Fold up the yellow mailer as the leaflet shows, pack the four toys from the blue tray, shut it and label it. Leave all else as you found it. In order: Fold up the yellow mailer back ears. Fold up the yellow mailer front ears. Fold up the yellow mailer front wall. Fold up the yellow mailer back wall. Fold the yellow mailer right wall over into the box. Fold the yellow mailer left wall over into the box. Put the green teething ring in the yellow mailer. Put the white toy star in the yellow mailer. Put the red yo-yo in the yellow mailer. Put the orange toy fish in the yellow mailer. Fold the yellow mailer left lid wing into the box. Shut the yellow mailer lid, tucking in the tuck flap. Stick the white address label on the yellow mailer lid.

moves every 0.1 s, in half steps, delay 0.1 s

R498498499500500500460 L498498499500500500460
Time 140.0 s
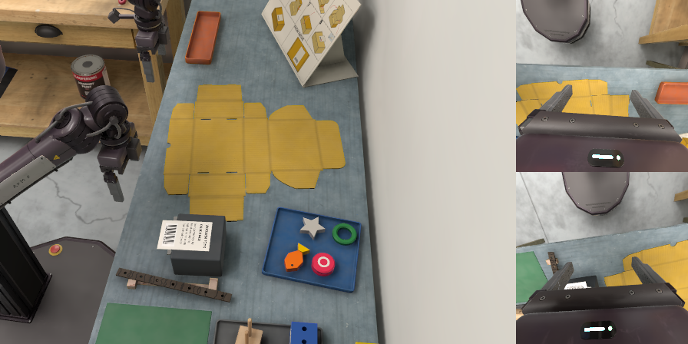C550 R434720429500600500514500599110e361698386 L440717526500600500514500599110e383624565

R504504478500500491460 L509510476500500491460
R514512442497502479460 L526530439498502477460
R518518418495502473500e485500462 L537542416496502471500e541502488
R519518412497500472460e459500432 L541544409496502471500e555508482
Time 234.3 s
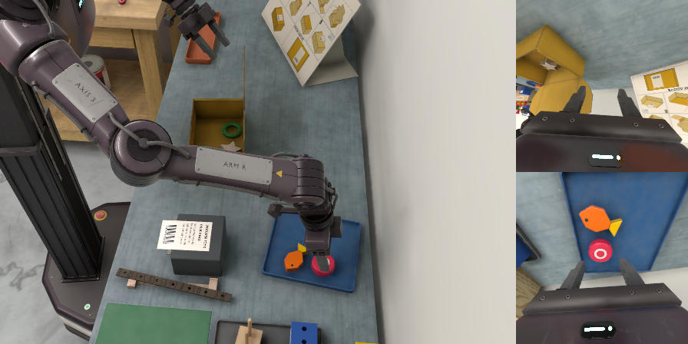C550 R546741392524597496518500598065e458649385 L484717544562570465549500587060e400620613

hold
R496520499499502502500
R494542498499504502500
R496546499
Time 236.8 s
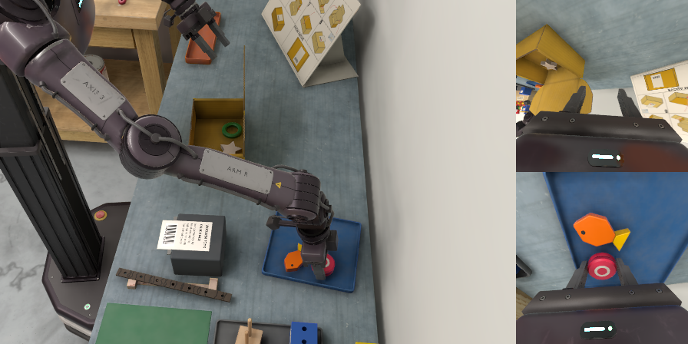C550 R545753391524597495520500598051e461653392 L483717544562570465549500587060e400620613

R497496500
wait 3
R494468501
R490436507e489478459
R471422518500498500500
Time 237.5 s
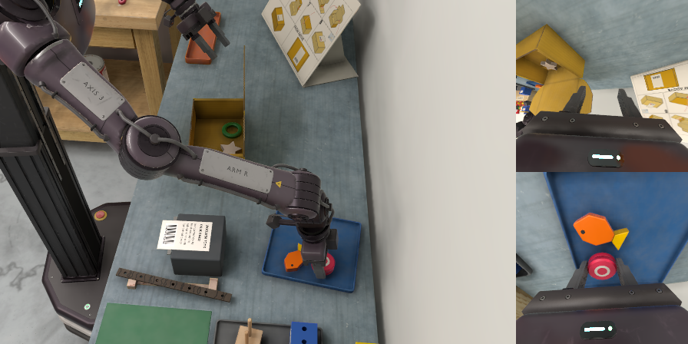C550 R546750392524597495520500598051e460653389 L484717544562570465549500587060e400620613

R453426532502496501500
R435444546502494501500
R424464557500492500500
R417480563500492500500
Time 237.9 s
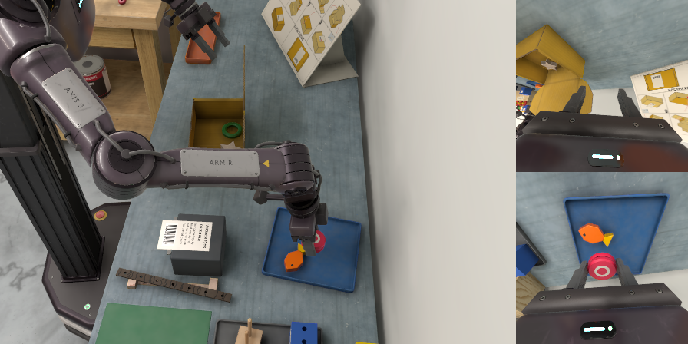C550 R537735398524597496518500598051e451649376 L483717544562570465549500587060e400620613

R416486564502492501500
R416490564502492501500
R417490563500492500500
R417490563500490500500
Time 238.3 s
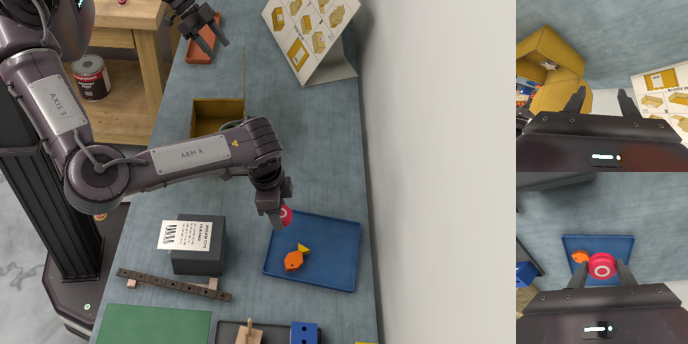C550 R519731412524597497512500599051e443649370 L483717544562570465549500587060e400620613

R417488563500490503500e489502494
R419488564500490503500e496502499
R421490568500488500500e501508506
R429490574500488500500
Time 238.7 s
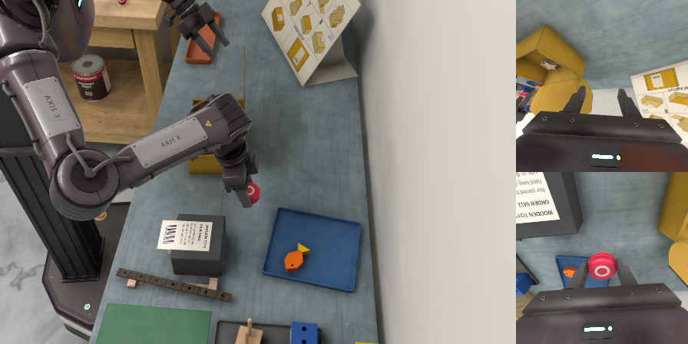C550 R501729426524597499504500600051e439649368 L483717544562570465549500587060e401620613

R437490580500488500500
R449490590500488500500e543520546
R462492597500488500500e568504557
R475492599500486500500e581494569
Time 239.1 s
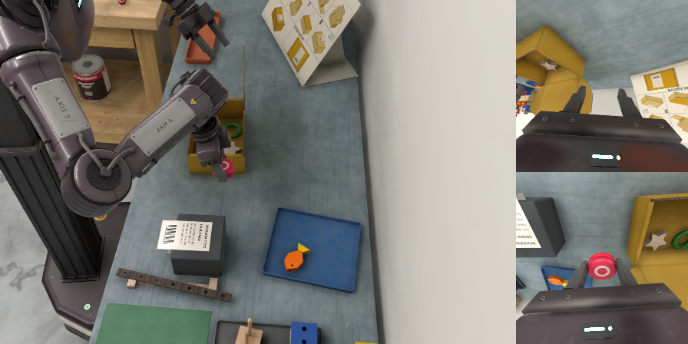C550 R487727444524597501495500600051e444653374 L483717544562570465549500587060e401620613

R481492601502486501500e582486580
R485492602502486501500e580478586
R486492600500486500500e576470595
R486492600500484500500e560474599
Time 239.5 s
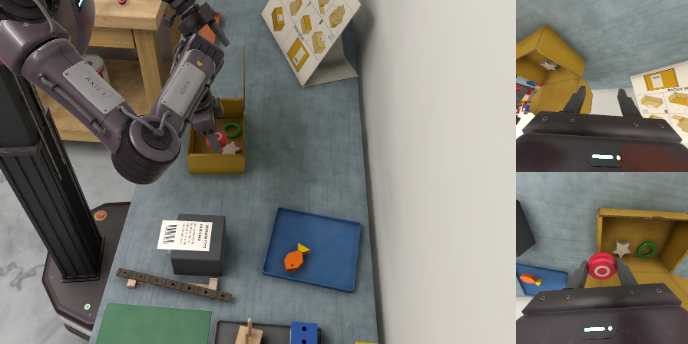C550 R483725467524597504484500599051e462651391 L484717544562570465549500587060e400620613

R486494600500484500500e539492597
R483506598500484500500e521508594
R481520594502484501500e509516587
R480546575502490501500e495526569
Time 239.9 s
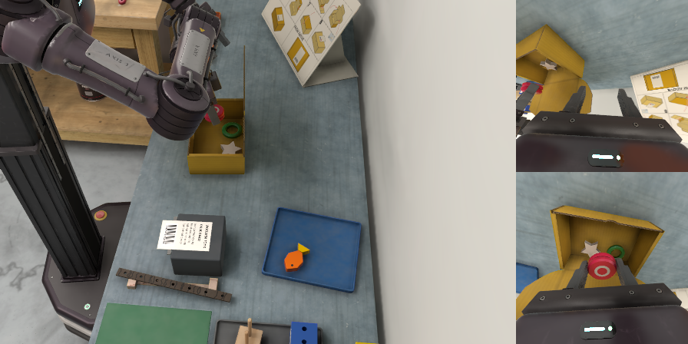C550 R480725489523597506473501596051e471648413 L483717545562570465549500587060e401620613

R478572551e485534549
R483582525501498498500e482532527
R494582505e484526508
R498568496
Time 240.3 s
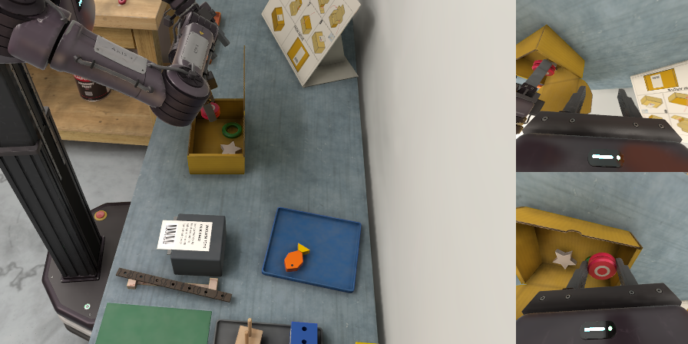C550 R476739502522597507468501595051e469655425 L483717545562570465549500587060e401620613

R499550494
R498532496
R497520498
R498510496
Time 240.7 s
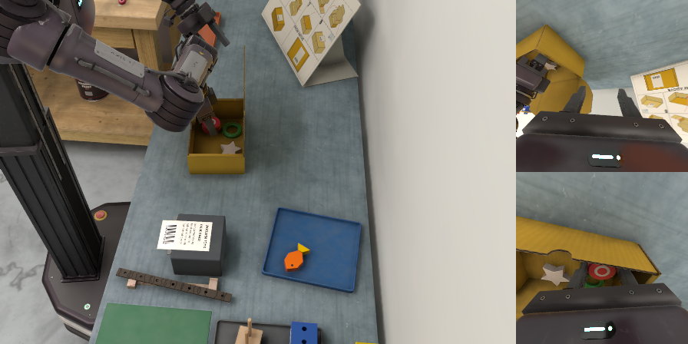C550 R476751502523597507468500595051e467658425 L484717544562570465549500587060e401620613

hold
hold
R498498499
R498498499500500500512
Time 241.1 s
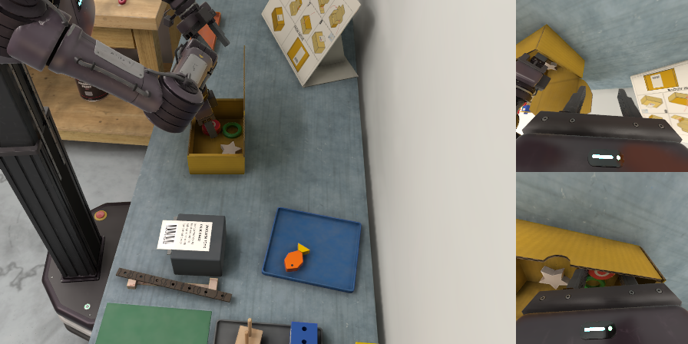C550 R476753502523597507468500595051e466659425 L483717545562570465549500587060e401620613

hold
hold
hold
hold
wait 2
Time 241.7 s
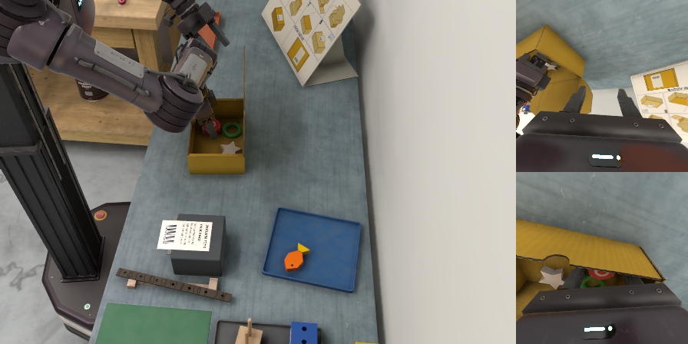C550 R476753502523597507468500595063e466659425 L483717545562570465549500587060e401620613

hold
R498494499
R500472497
R501448496
R507424485e518474483
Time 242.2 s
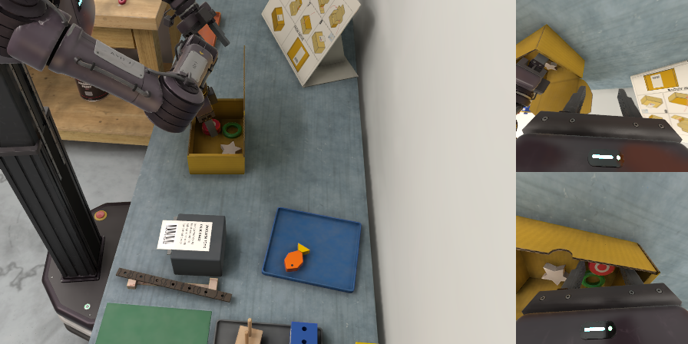C550 R476750502523597507468500595063e467658425 L483717545562570465549500587060e401620613

R510412470e522464471
R514418448500492500500e519462449
R517436428500484500500e511462423
R516462409500482500500e497466405
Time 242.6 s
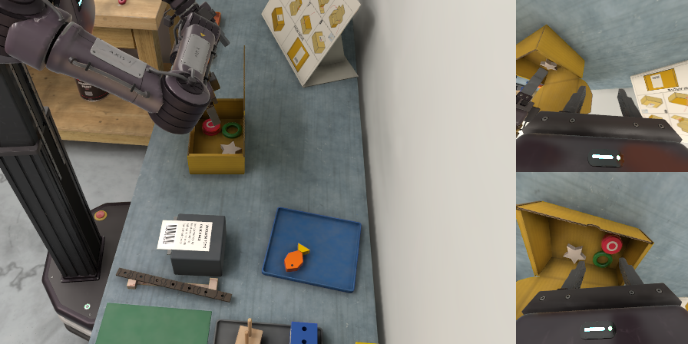C550 R479733496523597508465500594063e471651417 L483717545562570465549500587060e401620613

R514484400499482502500
R513500397499480502500
R514506400499480502500
R515506398499482502500
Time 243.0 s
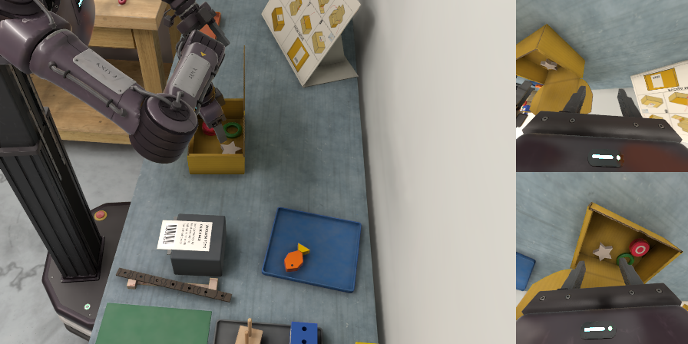C550 R483728472520597511450500587063e467645394 L483717544562570465549500587060e400620613

R518506398499484502500e453464414
R525506401499484502500e454462425
R534504403499484502500e456466439
R542504406499484502500
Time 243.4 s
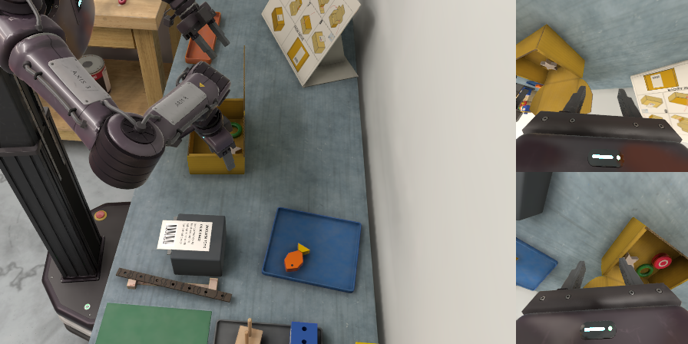C550 R488730451518598513440500580063e457638375 L483717544562570465549500587060e400620613

R549504409499486502500
R555502414498486503500
R560500418498486503500
R563500420496488502500
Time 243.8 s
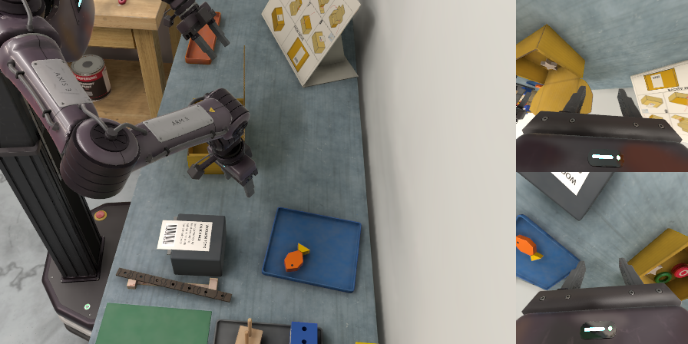C550 R500731431514598514431500572063e449632367 L483717544562570465549500587060e400620613

R563500420496490502500
R563500420498490503500e514490508
R563500420498490503500e523490515
R563504420496490502500e529496522
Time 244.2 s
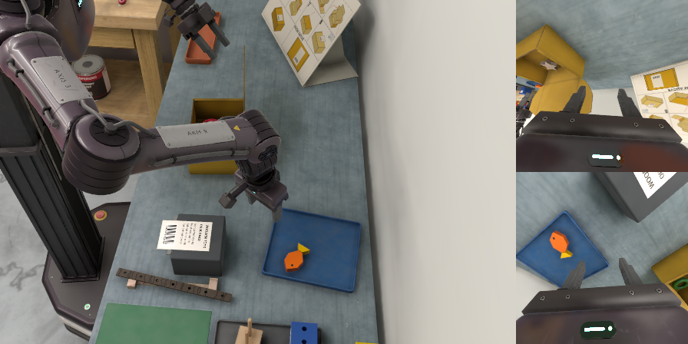C550 R514731413510599513425499566063e450630367 L483717544562570465549500587060e400620613

R561512423496490502500e533502530
R555530431496490502500
R544548443493492502500
R523540467
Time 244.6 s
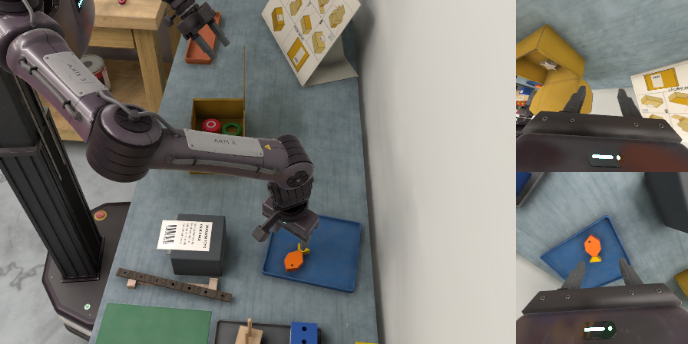C550 R526735399508599512421499561063e457630373 L484717544562570465549500587060e400620613

R506520489
R497506498
hold
hold
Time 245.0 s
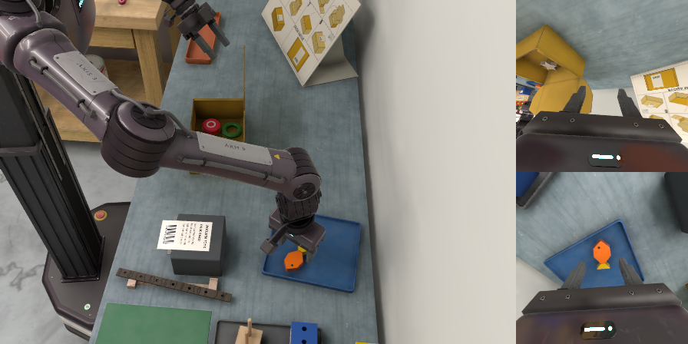C550 R530741395507599510420500560063e461634378 L484717544562570465549500587060e400620613

hold
hold
hold
hold
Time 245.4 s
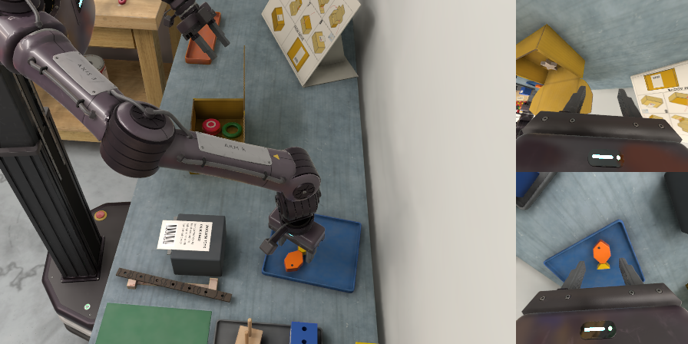C550 R529741394507599509420500560063e461634378 L484717544562570465549500587060e400620613

R499498502
hold
hold
hold
R496520502500498500486
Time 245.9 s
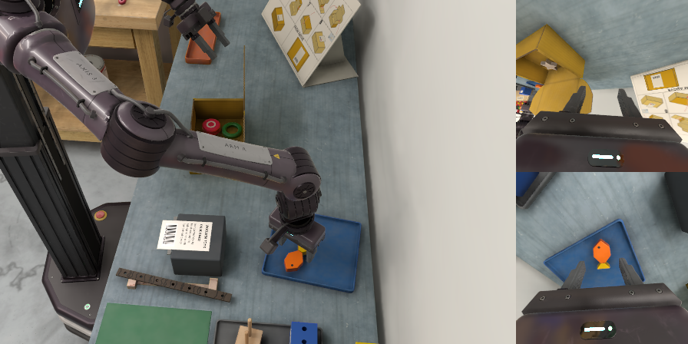C550 R530741395507599509420500560063e461634378 L483717544562570465549500587060e400620613

R496540502
R496546502
R497540500501500498500
R498528499
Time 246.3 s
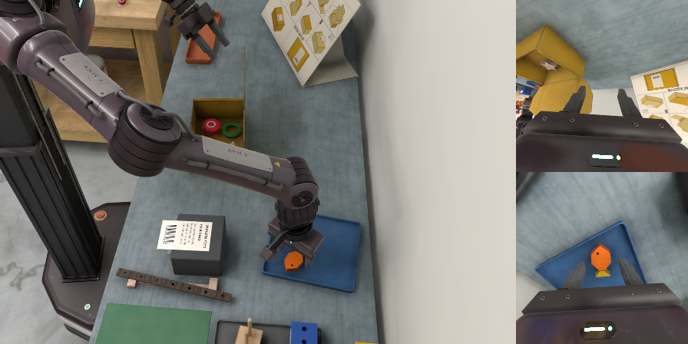C550 R529749395507599510419500559059e462638382 L484717544562570465549500587060e400620613

R497518500
R497508500
hold
hold
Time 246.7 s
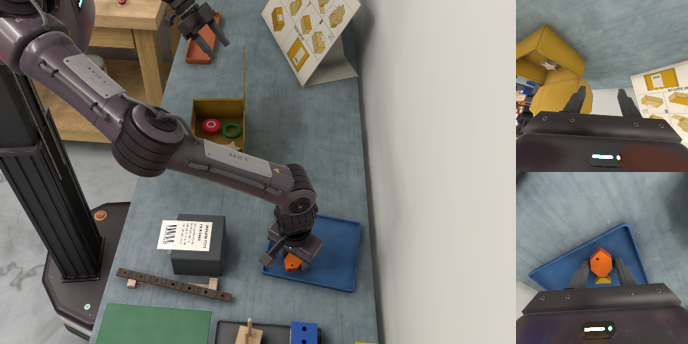C550 R529753395507599510419500559049e463641384 L483717544562570465549500587060e400620613

hold
R497498500500500500477
hold
hold
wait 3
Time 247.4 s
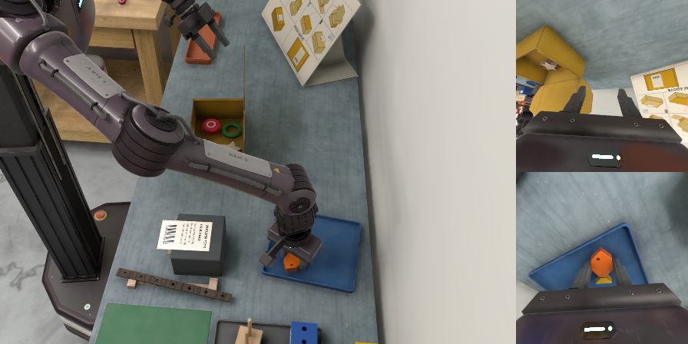C550 R529753395507599510419500559039e463641384 L483717544562570465549500587060e400620613

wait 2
R496466502
R490434507
R476418522500506500500
R456422542500510500500e475460453
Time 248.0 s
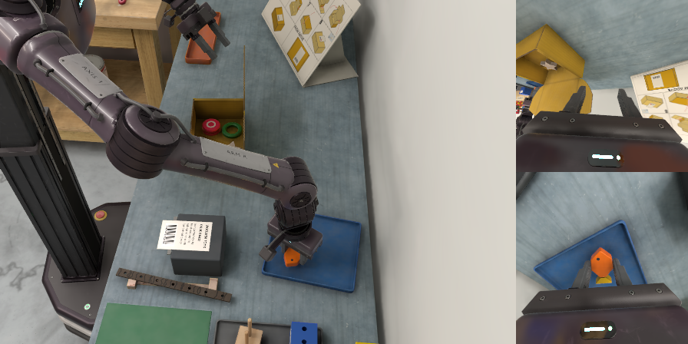C550 R529746396508599510419500559038e461637379 L484717544562570465549500587060e400620613

R441442561500510500500
R430464572502510501500
R428476578502512501500
R426484577502512501500
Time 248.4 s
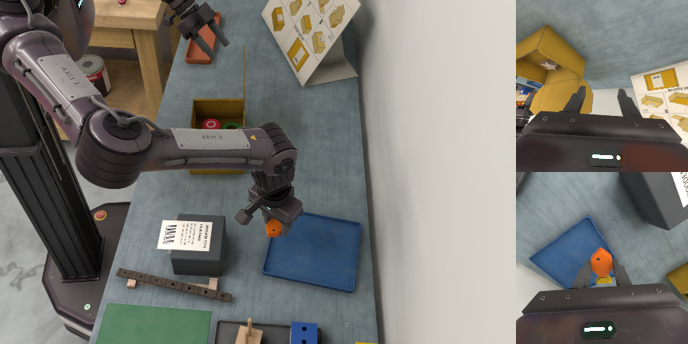C550 R517733408508599509424500565038e453630369 L483717544562570465549500587060e400620613

R425486579500510500500
R425486579500508500500
R428486581502508501500e512504511
R431486583502508501500
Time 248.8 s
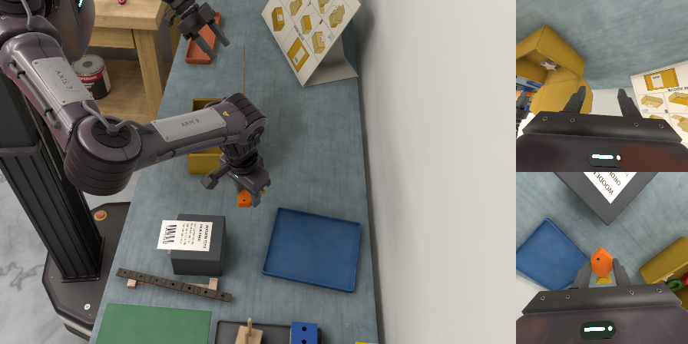C550 R503730423509599508429501571038e450631367 L484717544562570465549500587060e400620613

R441486588500508500500
R447488593500508500500
R459488597500508500500
R466488600500508500500e556522575
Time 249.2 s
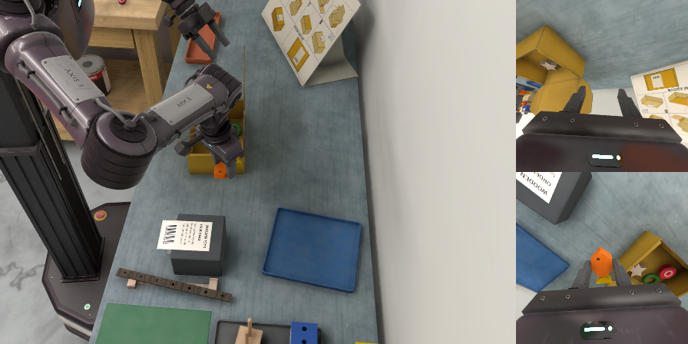C550 R488727445510599508435500576038e456634373 L483717544562570465549500587060e401620613

R473490605500506503500e557520586
R477492606502506501500e557508596
R478502604500506500500e552504600
R477516596500504500500e538512599
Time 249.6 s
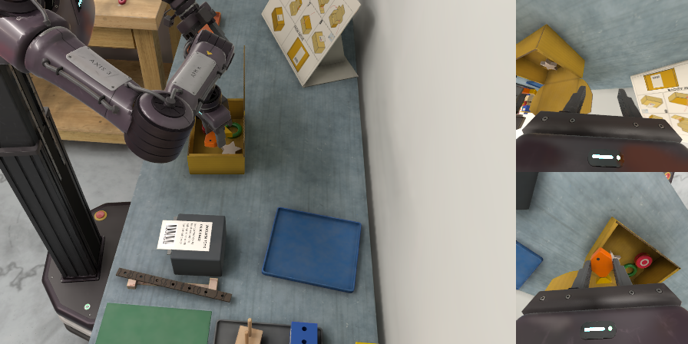C550 R482725465509599508438500579038e468638392 L484717544562570465549500587060e400620613

R474546573
R475574549501502498500
R483584522
R492582504
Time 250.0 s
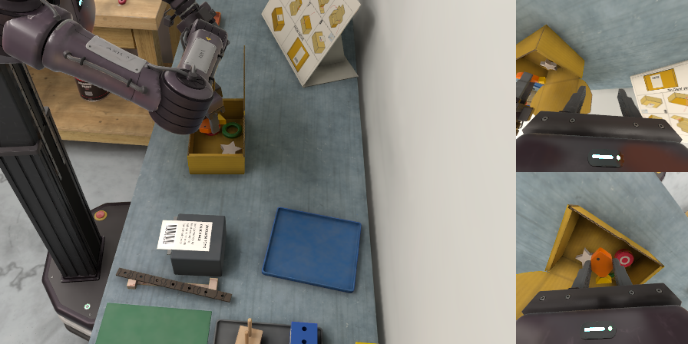C550 R478733484509599507440500580038e473644409 L483717545562570465549500587060e400620613

R498568496
R500550497
R500532497
R498520499
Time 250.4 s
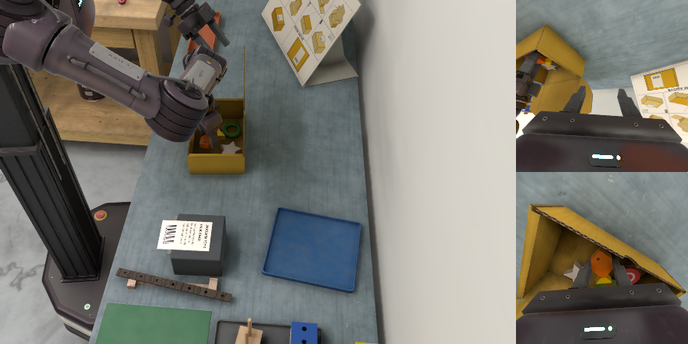C550 R476749486510599507441500581038e470652412 L483717544562570465549500587060e400620613

R497510498
hold
hold
hold
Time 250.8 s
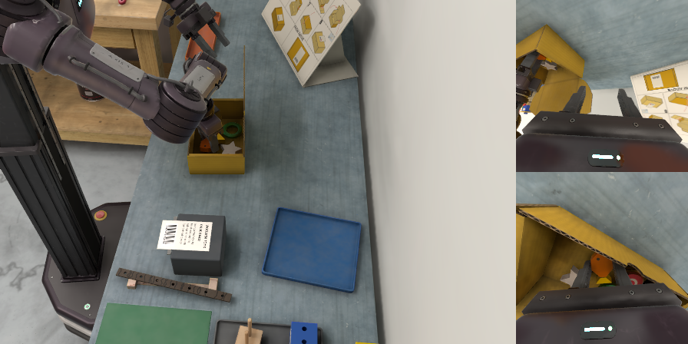C550 R476753486510599507441500581038e469653412 L483717545562570465549500587060e400620613

R500498497
hold
R500498497
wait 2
R497500498500500500510 L508492493500506497500
L517486488498510496500
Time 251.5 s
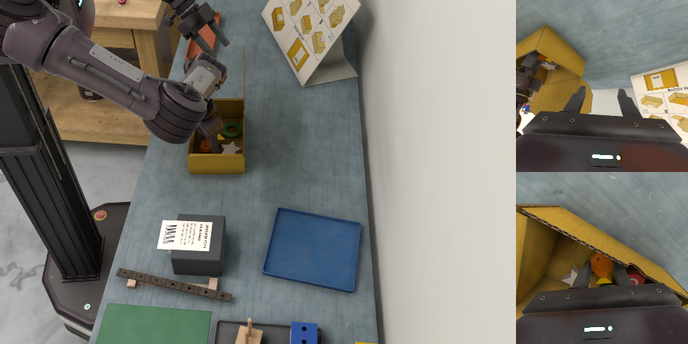C550 R477753486510599507441500581038e469653412 L483717544562570465549500587060e400620613

L518484486497512498500
R500494497 L515486487497512498500
R500474497 L515486487498512496500
R498450499 L514486488500512497500
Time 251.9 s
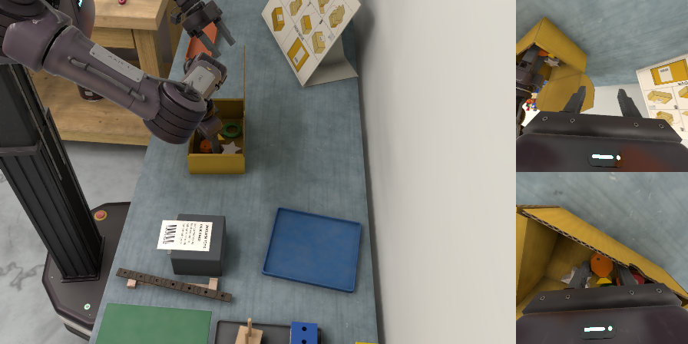C550 R476753486510599507441500581048e469653412 L487715543561568459556500583060e402620612

R498424499 L513486490498512499500
R498410496501500498500 L513488490498512499500
R501420486505500494500 L513488490500512497500
R505440471511498486500 L511488488500514497500
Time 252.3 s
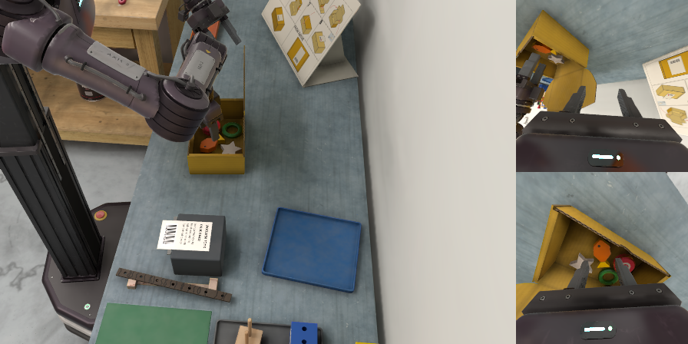C550 R476738486510599508441500581048e471648409 L491712540558566452564500577060e404620612

R508458456516496479500e481472415 L510490490500514500500
R510470447519494475500e465472398 L510490490500512500500
R511472443521492473500 L510490490498512499500
R510472440522492474500 L509490492498512499500
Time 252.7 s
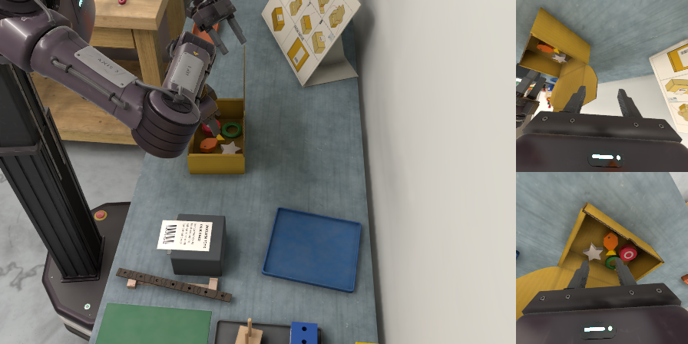C550 R479728478524595519438500579048e467642391 L494710539553565446571500570060e407620612

R511470436521490476500 L509490492500512500500
R515466431521488476500 L509490492500512500500
R522464429524488475500 L509490494500512497500
R531462426524486475500 L508492493498514499500
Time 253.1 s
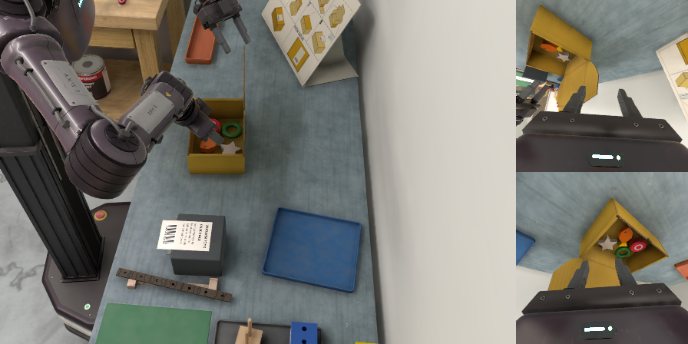C550 R481721464539585536433500574048e447634366 L496708537548565441577500563060e409620612

R546462427521484479500 L508492493500512500500
R561464436519482482500 L509492494500512500500
R576470450515480487500 L509492494500512500500
R586476463513478490500 L509492494500512500500
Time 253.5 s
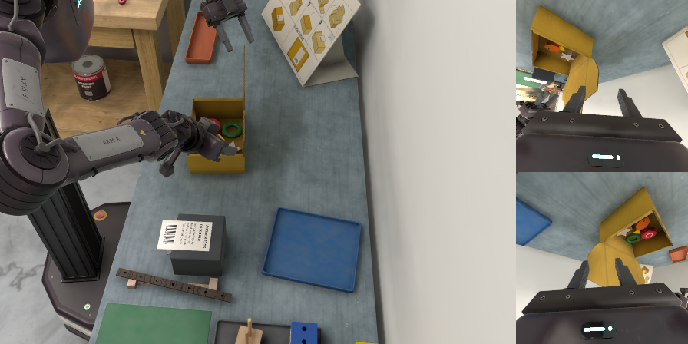C550 R491713448546571554424500566048e427624354 L498706536543564436583500555060e413620611

R589482475508478493500e536500512 L509492494500512500500
R583486483505480496500e549500518 L506494495500512500500
R550488490503488500500 L502496497500508500500
R512494497500496500500
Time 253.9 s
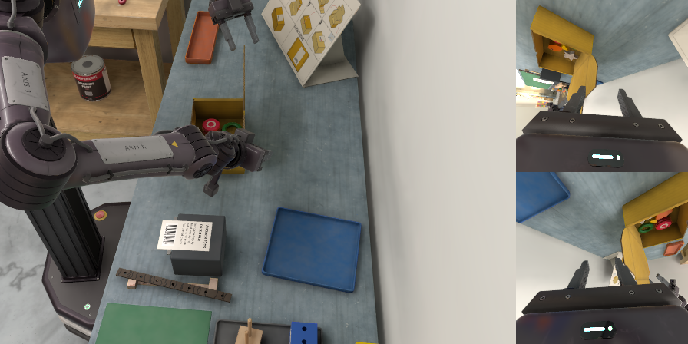C550 R509709442541565564416500554048e433623356 L501705534537564433588500548060e417620610

hold
hold
L497498500
hold
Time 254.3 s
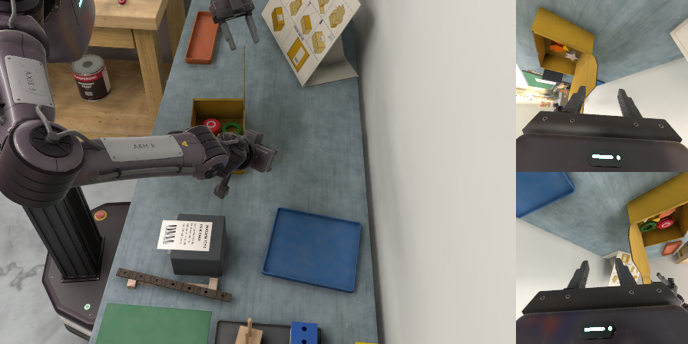C550 R512708442539564566414500551048e434623356 L501705534535564432589500546060e417620610

hold
hold
R496500502 L497500500
R496500502
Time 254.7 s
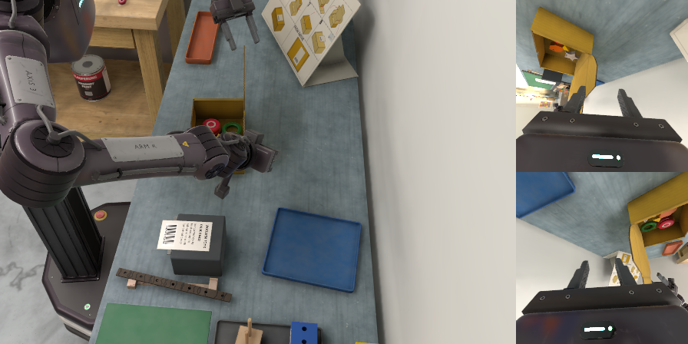C550 R513709442539564566414500551048e434623356 L501705534535564432589500546060e417620610

hold
hold
hold
R500504507500494500500 L497506475501512498500
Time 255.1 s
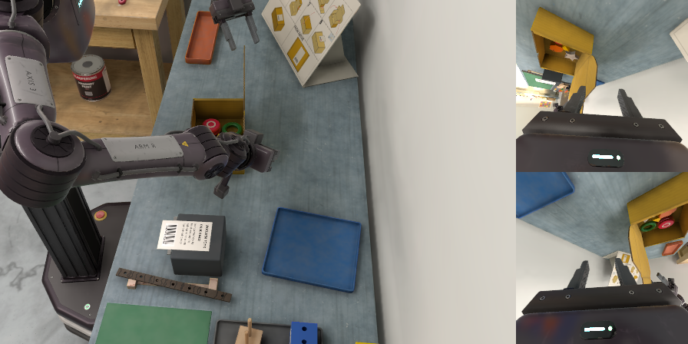C550 R513709442539564566414500551048e434623356 L501705534535564432589500546060e417620610

R499508514500488500500 L494514448501526498500
R499510517500488500500 L497518438500530500500
R501510516501488498500 L498518440500528500500e567506471
R499508517500488497500 L494516445500526500500
